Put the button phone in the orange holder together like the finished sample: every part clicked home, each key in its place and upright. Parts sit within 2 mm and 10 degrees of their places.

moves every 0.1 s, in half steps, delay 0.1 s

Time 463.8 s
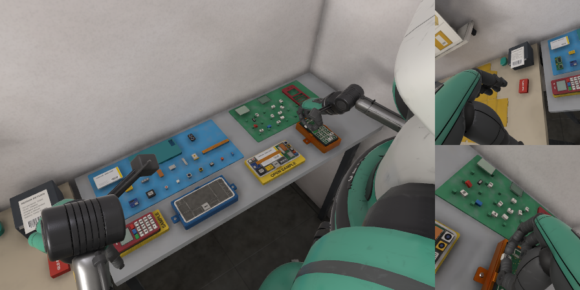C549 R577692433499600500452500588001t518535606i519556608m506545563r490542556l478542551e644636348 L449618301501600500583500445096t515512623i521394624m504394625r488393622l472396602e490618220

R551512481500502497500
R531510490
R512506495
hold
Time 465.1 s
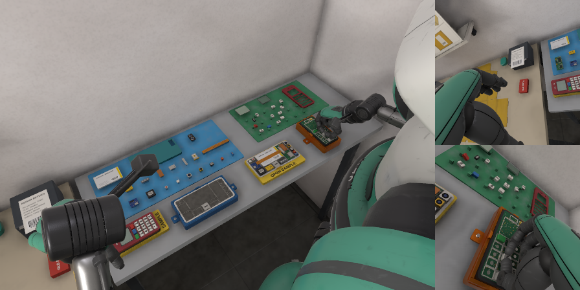C549 R589696429500600500453500588001t517535606i519555608m506545563r490543556l478542551e650631341 L449618301501600500583500445096t515512623i521394624m504394625r488393622l472396602e490618220

Rt500498500i500502500
Rt500499500i499503500m500499504r500499502l500499501
R500498500t500501500m500499506r500499506l501498505
R500494500i500502500r500499506l500498504
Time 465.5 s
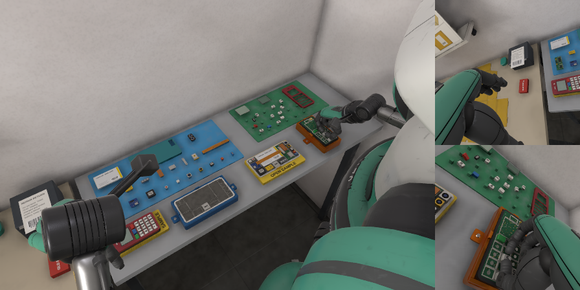C549 R589696429500600500453500588003t517533606i518558608m506545563r490542556l478542551e650631341 L449618301501600500583500445096t515512623i521394624m504394625r488393622l472396602e490618220

R500490500t500502500i500496500m500499509r500499508l501498507
R503492500t500505500i501495500
R504498501i501495500
R503506503i501495499
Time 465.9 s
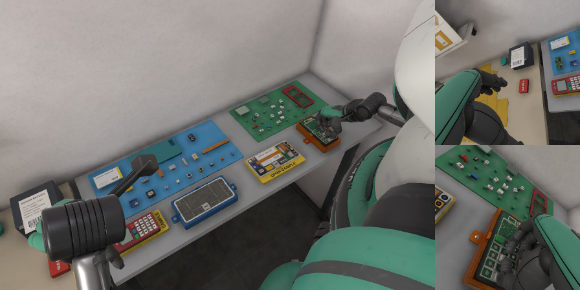C549 R589695429500600500453500588000t517536606i519555608m507543574r490540566l479539559e651630341 L449618301501600500583500445096t515512623i521394624m504394625r488393622l472396602e490618220

R502512501500502500500t500502500
R501516498500510500500
R503522497498516499500t500503500i499500500e485510490
R504526495498512499500e496502502
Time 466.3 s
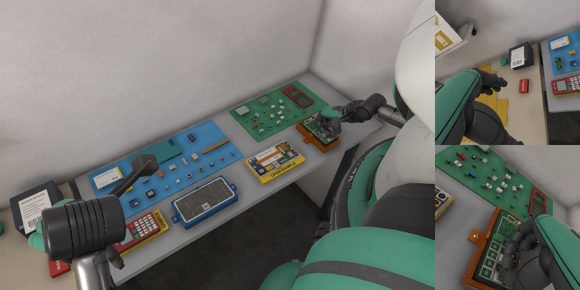C549 R589696429499600500455499589000t517540605i519552607m507543575r490540566l479539559e649631340 L449618301501600500583500445096t515512623i521394624m504394625r488393622l472396602e490618220

R505530497e503498505
R505528497i500499500e502500504
R505526497i500499500
hold
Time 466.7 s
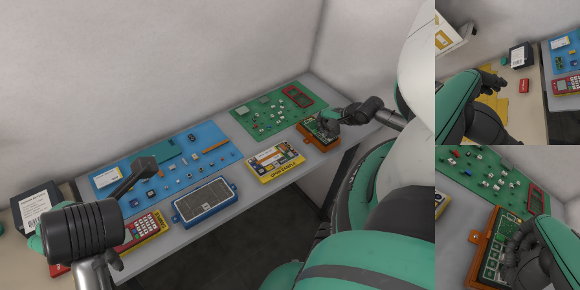C549 R589697429499600501460499592000t517544602i519555608m507543575r490540566l479539559e650631341 L449618300501600500583500445096t515512623i521394624m504394625r488393622l472396602e490618220

Ri500499500
R505522497t501491506i500503500
R505504497t501490506
R503484500497498497500t501487507i499504500
R481476510498482499500t500484507i499504500
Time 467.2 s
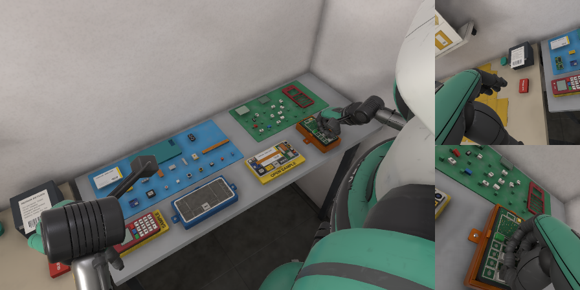C549 R590697429500600500460500592000t518540604i519558608m507543575r490540566l479539559e650631341 L449618301501600500583500445096t515512623i521394624m504394625r488393622l472396602e490618220

R456478520500462500500t500491503
R432486528500442500500t500499499
R414492537499428502500t500504498
R404498543499420502500
